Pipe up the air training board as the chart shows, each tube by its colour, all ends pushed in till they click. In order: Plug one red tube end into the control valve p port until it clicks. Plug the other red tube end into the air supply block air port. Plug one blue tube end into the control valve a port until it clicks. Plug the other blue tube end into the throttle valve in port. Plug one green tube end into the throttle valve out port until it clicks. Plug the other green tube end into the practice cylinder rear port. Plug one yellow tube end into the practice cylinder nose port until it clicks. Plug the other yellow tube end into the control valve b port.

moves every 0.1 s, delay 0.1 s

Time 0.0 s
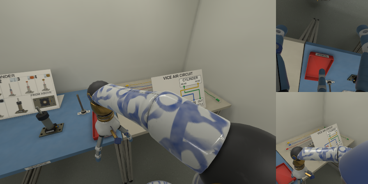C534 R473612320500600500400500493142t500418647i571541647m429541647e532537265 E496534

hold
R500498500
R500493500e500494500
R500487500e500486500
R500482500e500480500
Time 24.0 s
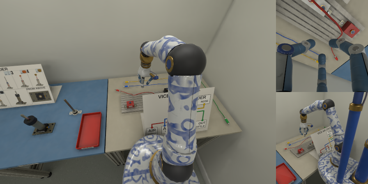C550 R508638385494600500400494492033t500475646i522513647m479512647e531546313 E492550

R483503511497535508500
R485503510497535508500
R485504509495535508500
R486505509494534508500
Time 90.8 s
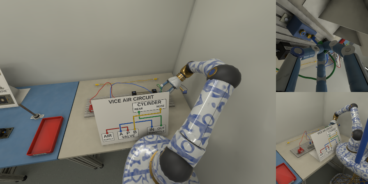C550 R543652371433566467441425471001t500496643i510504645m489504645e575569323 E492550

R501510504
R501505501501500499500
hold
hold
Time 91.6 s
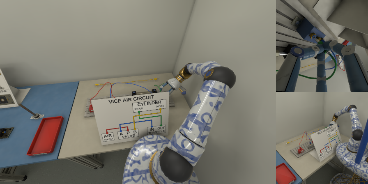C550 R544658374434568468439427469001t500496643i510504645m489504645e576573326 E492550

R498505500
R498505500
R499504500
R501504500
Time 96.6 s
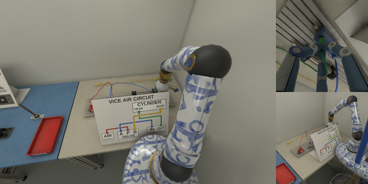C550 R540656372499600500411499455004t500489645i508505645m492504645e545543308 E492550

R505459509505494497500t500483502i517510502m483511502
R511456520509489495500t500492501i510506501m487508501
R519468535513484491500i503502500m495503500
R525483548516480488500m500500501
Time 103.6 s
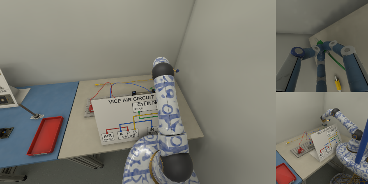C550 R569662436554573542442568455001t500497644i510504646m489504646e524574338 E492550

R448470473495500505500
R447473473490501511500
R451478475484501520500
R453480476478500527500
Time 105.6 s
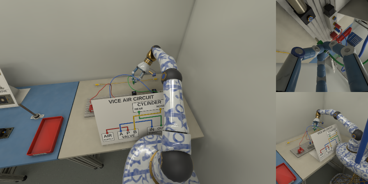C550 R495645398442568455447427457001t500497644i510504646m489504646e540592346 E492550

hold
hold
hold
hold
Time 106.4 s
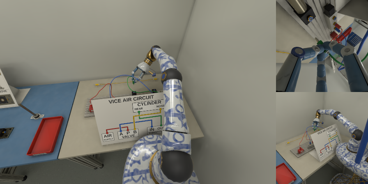C550 R495645398442568455447427457001t500497644i510504646m489504646e540591346 E492550

R502521485501499501500
R501518488501498501500
R501514492501498501500t500510494
R500510496502499501500
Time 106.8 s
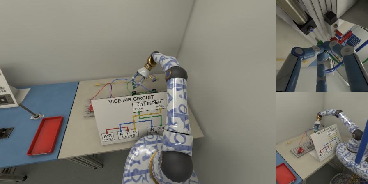C550 R495654392442568454450426455001t500497644i510504646m489504646e545587344 E492550

R500505499
R500502500500499500500
hold
hold
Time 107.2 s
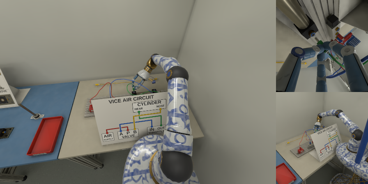C550 R495656391442568454451426453001t500497644i510504646m489504646e545587345 E492550

hold
hold
R501499500
hold
R500499500
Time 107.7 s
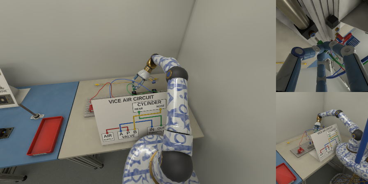C550 R495656391443568454451427453001t500497644i510504646m489504646e545587345 E492550

hold
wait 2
R501503500
R502506500
R501506500
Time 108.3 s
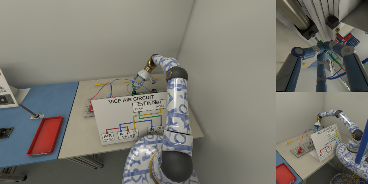C550 R496657391443568454451427453001t500497644i510504646m489504646e545588345 E492550

R499505499
R498505499
R498505500
R499505500
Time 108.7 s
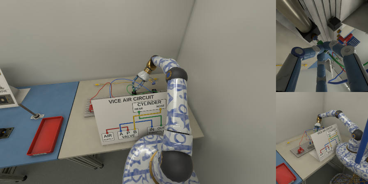C550 R495660391443568454451426453001t500497644i510504646m489504646e545589345 E492550

R500505500i480490487
R501506500
R500507500
hold
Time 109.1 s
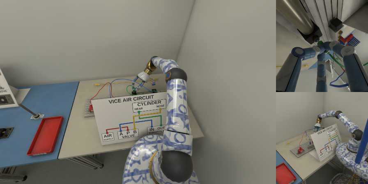C550 R495661391442568454451426454001t500498643i510505646m489504646e545590346 E492550

hold
R500501500
R500500499501500499500t500502498i487493491m513494492
R498499499505500494500t500490502i499500498m502501498
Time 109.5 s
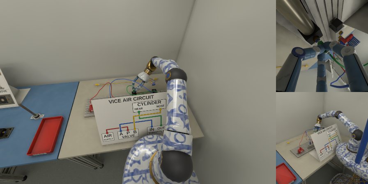C550 R495661391443568454451427453001t500498643i510505646m489504646e545589345 E492550

R497497498509500488500t500482503i507505500m494506500
R495494497515500481500t500483503i509507501m492507501e478451480
R493491496520500475500i509507502m491507503e469442471
R493487494522500472500i506506501m495504501e463444465
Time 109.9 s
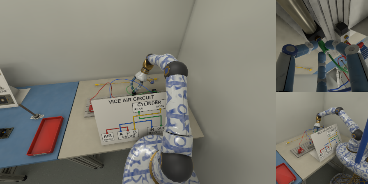C550 R494661391459585467437447443022t500480646i517509646m483509646e540578341 E492550

R494486495522500472500i502501500m499501500
R495487497519500476500i499499500m501499500
R496490498515500481500
R497494499509500489500
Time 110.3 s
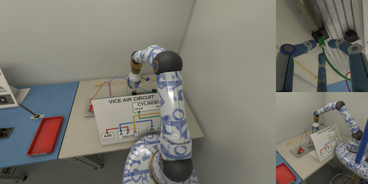C550 R493656390496600498425496433028t500478647i519511647m481511647e523556324 E492550

hold
hold
hold
hold
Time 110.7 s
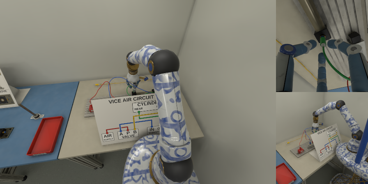C550 R493655390499600500425500433027t500478647i519511647m481511647e521555323 E492550

R500500498t500504500i497498500m504498500
Rt500505500i496497500m505497500
R500501498t500505500i495497500m505497500
Rt500505500i495497500m505497500
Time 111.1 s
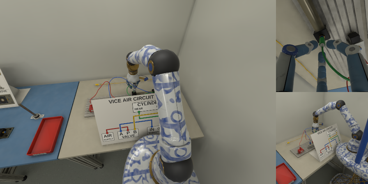C550 R493655389500600500425500433019t500482647i516509647m485509647e521555323 E492550

Rt500505500i495498500m505497500
R500500500t500505500i495497500m505497500
R500501500t500505500i495497500m505497500
R500502500t500505500i495497500m505497500
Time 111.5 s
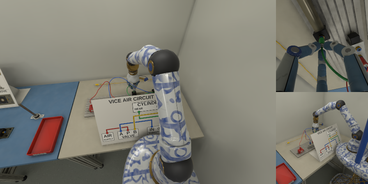C550 R493656389500600500425500433005t500489647i510505647m491505647e521555323 E492550

R500503500t500505500i495497500m506497500
R501505500t500503498i495497497m505497497
R501508500t500510495i487492492m514492491
R501510500t500516491i479488486m521488485
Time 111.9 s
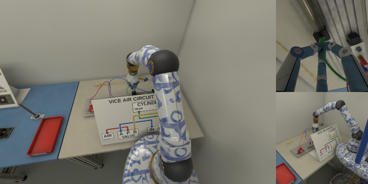C550 R493656389499600500425500433002t500491647i508504647m493504648e521555323 E492550

R500511500t500518490i477487484m523487484
R500511500t500518490
R500510500
R500510500
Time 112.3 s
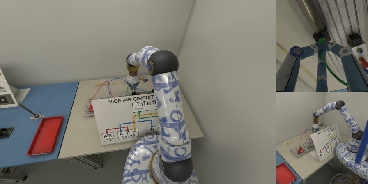C550 R493658390499600501425500433001t500492647i508504647m493504647e521556324 E492550

hold
hold
R500505500t500515492i480489487m520489487
R500500499t500502496i494497494m506497494
R500488499t500487500i510506499m490506499
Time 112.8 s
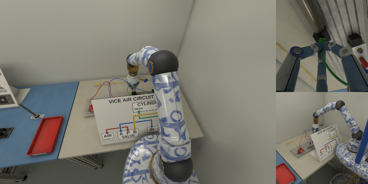C550 R493658389499600500425500433001t500491647i508504647m493504647e521556324 E492550

R501473500t500482500i515510500m484510500
R501453500t500483501i517511501m482511501
R500442500500500499500t500492500i510506501m490506501
R500437500501500498500t500498500i503502500
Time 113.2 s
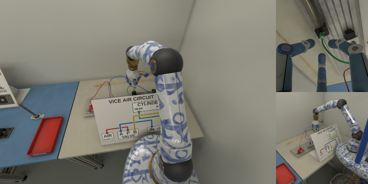C550 R493640389500600501425501433038t500473646i523513646m477513646e523550318 E492550

R503442503503500496500
R514465518506500492500
R526493535509501488500
R533516543511501486500
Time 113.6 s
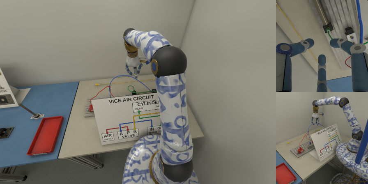C550 R499624397511599510426514434038t500473647i523514646m477513647e522549316 E492550

R533530543513500485500
R532536541514500485500
R530539539514500485500
R530542538514500485500
